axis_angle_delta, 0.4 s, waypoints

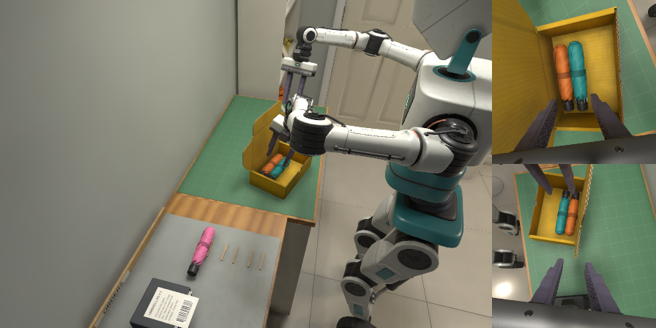R 548 -143 227, 2 31 -95, 99 -11 -2, 40. L 504 81 113, 25 -3 -97, -96 11 -25, 62. Base. Camera 215 923 851, 34 -67 -66, -89 -46 1

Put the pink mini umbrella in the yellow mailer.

right position: 0.0 0.0 0.1
left position: 1.6 14.4 1.7; rotation: 0.10 0.79 0.60 3.6
base: 0.0 0.0 0.0
